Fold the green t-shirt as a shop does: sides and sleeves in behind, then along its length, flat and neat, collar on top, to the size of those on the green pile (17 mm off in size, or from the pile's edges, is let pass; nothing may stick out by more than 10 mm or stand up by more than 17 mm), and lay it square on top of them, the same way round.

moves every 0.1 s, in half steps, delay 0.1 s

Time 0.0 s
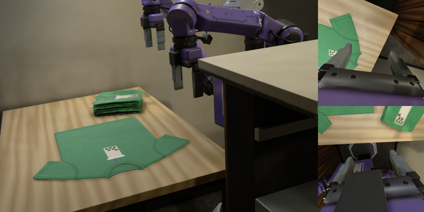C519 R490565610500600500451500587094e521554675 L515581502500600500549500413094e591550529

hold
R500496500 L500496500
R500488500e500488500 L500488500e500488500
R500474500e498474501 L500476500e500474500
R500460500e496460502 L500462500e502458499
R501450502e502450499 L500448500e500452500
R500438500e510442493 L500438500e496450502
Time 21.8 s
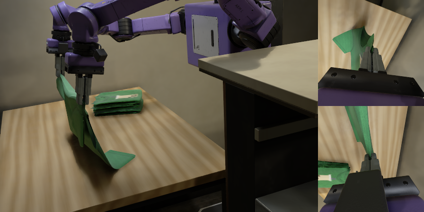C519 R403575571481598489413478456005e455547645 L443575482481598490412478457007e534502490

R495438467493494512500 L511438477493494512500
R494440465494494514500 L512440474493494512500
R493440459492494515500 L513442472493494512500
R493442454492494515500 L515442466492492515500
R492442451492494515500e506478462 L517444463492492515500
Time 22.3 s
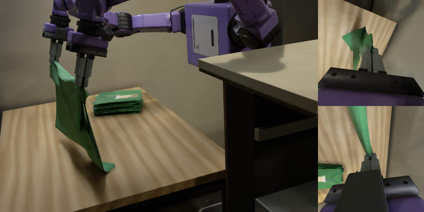C519 R401562563471594483417467455005e456542640 L445561476472594483417467454007e542496489

R492446446492494515500e508480456 L520444459492494515500
R493446444492494515500e509480451 L521446456493494512500
R492448442492494515500 L522448454493494512500
R493454445494494514500 L520454459493494512500
R494462452495494512500 L518462464494496510500
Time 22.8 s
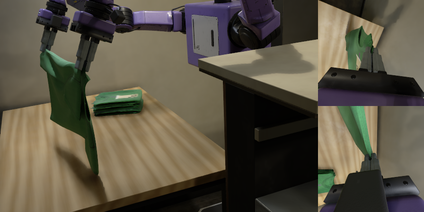C519 R399549550462590476424456453005e458536630 L449549467463590476424456452006e552492488

R495472462495496509500 L514472473495496509500
R496480473496498506500 L510478480496498506500e520502490
R497488486 L506488490497498504500
R499494494 L503494496
R500498500499500503500
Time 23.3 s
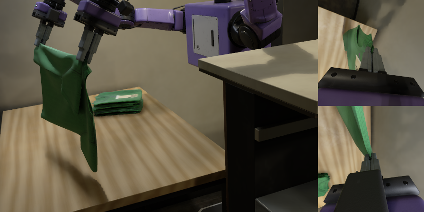C519 R399544543458587473427451452005e460532623 L452544462458587472428450452006e558492486

R498500501
hold
hold
hold
hold
R501500502
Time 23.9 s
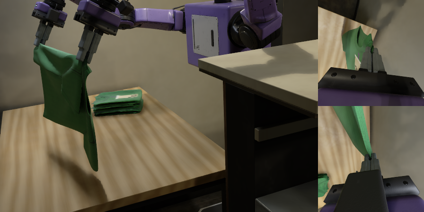C519 R398544543458586473428450452005e460532624 L452544462459587472428450452006e558492486

hold
hold
hold
hold
R494506496498500501500 L496506495499500503500
R490512494497500504500 L490514494498500505500
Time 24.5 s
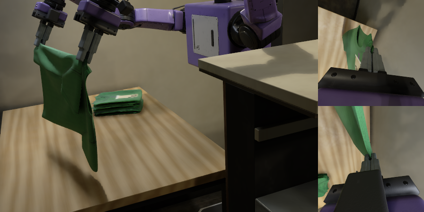C519 R398544543458586473428450452005e460532624 L452544462459587472428450452006e558492486

R487524491495500507500 L487524491495500507500
R489530492494500510500 L488530493494500510500
R504538503e485538529 L504536503
R520540515500500500500 L521540516500500500500
R538534528504500494500 L539534525504500494500
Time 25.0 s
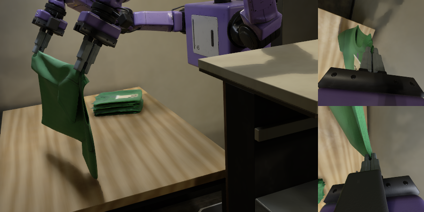C519 R397551542454583470430445454005e459536626 L451551461454584470430445454006e558492485

R547524533506500490500 L549526532506500490500
R553520536507500488500 L554518534506500490500
R555520535507500488500e493512535 L555518535508500489500e534496497
R552522535508500489500 L550520534506500490500e531498496
R549524532506500490500 L549524532506500490500e527500496
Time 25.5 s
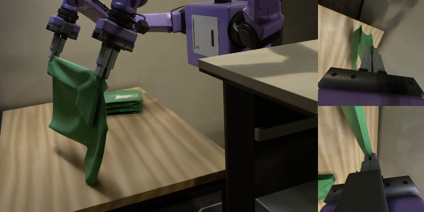C519 R408556549459588474427452452005e456541636 L461556468460588474427452452006e565491485

R545528529506500490500 L545528529505500491500e526498498
R545530529505498491500 L545530529505500491500
R545530529505498491500 L544532530505500491500
R544534530505500493500 L544534530505500491500
R544536530507500492500 L544536530505500493500
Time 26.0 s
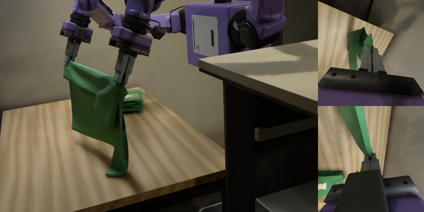C519 R418563556465591477424458450005e455544644 L472563475466591477424458450006e571490485

R543540528507500492500e502518528 L542538526505500493500
R540540527506500490500 L542542526505500493500e516506492
R540544527505500491500 L540544527505500491500e514512487
R537546526505500491500 L540546527505500491500e512518483
R537548526505500493500 L537548526505500493500e510518484
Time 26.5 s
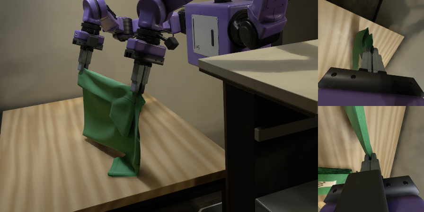C519 R427572562470593481422464448005e455547651 L481572481471594480422465449006e575491484

R536552525505500493500 L538550524505500493500e505514488
R538554524505500493500 L536554523505500493500e500510491
R536556523505500491500 L536556523505500491500e495506494
R533556522505500491500 L533556522505500491500
R528554520505500493500 L529552519505500493500
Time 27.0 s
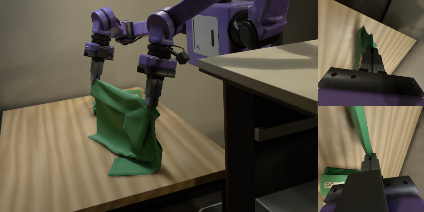C519 R435584568475596484420471447005e456552657 L489584486476596484420471447006e576494481

R523546515504500494500 L523546515505500496500
R517536512505500496500 L519536511503500496500
R512526507 L515528508
R507514505 L506514504501500497500
R504506503
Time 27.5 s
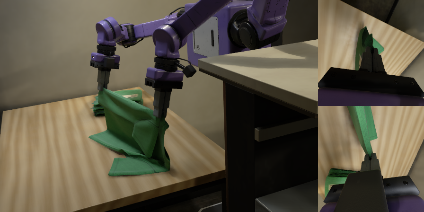C519 R440593570479597487419475447005e457555660 L494593489479597486419475447006e574495480

hold
hold
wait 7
L501500502
Le488474526
Le476454552
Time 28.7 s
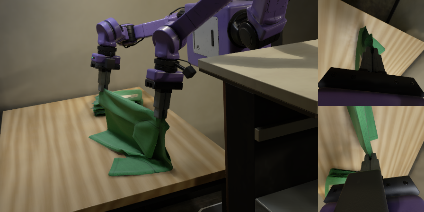C519 R440594571479597487419475447005e457556660 L494593489480597487419476447006e574495480

Le469442569
Le468446571
Le468454571
Le469460569
hold
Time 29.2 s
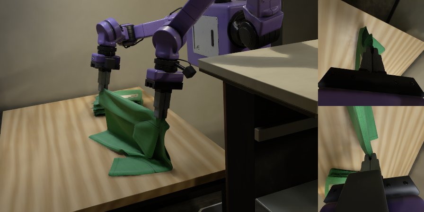C519 R440594571479597487419475447005e457556660 L494593489480597486419476447006e567484494

Le489488523
hold
hold
hold
hold
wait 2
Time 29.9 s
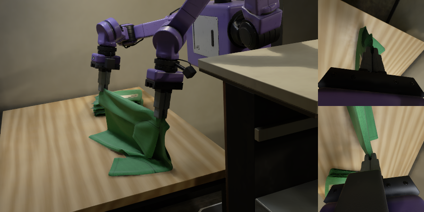C519 R440594571479597487419475446005e457556660 L494593489480597486419476447006e564481500

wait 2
B495500500
B483500500
B468500502
B458500505
B459499507
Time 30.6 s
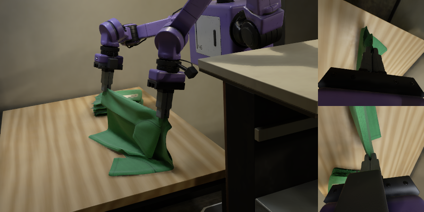C519 R444594574480597487418476447005e464556664 L497594492481597487418477448006e569481502

R505496502500500500500 B471499506
hold
hold
R487508495 L487506495
R497502499
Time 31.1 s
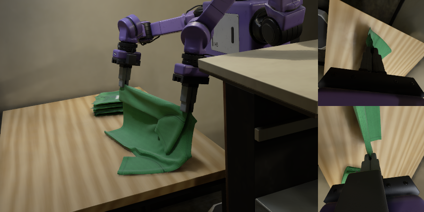C519 R457593577479597487419475446005e474556666 L512593496480597486419476446006e582481506

hold
hold
hold
hold
hold
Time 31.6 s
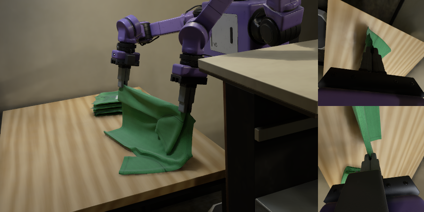C519 R457593577479597487419475446005e474556667 L511593496480597486419476447006e582481506

hold
hold
B500500500
hold
hold
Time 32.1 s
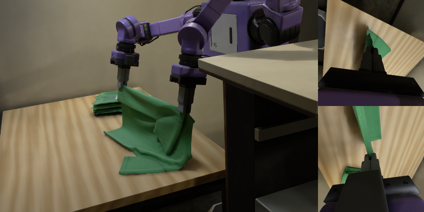C519 R457593577479597487419476446005e474556667 L511593496480597486419476447006e581481506

hold
hold
hold
hold
hold
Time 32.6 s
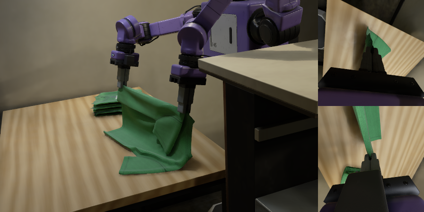C519 R457594577479597487419476446005e474556667 L511593496480597487419476447006e581481506

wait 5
R504504503 L504504503
R507510505501500497500 L507510505501500497500
R513518509503500496500 L512518507503500496500
R517524512502500495500 L516526510503500496500
R520532515504500494500 L522534514505500496500
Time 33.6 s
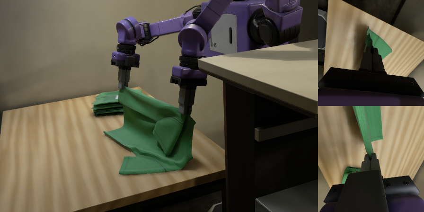C519 R458595578480597488419477446005e474556667 L512595497481597487419477446006e581481506

R524536517504500494500 L526538516504500494500
R527540518505500493500e505518511 L528540517505500493500
R527542518505500493500e507522514 L528542517505500493500
R527542518505500491500 L527542518505500493500
R527540518505500491500 L528542520505500491500
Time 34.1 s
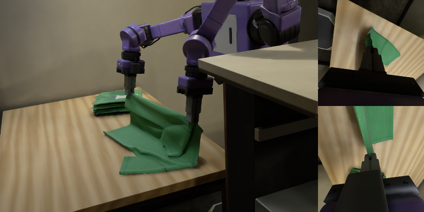C519 R463603582485598491418483446005e475559670 L517603500486598491418483446006e576482506

R528542520505500491500 L528542520505500491500
R529540519505500493500 L529540519505500493500
R529542519505500493500 L529540519505498493500
R529540519505500493500e508520507 L529540519505498493500
R528542520505500493500e510522511 L528542517505500493500
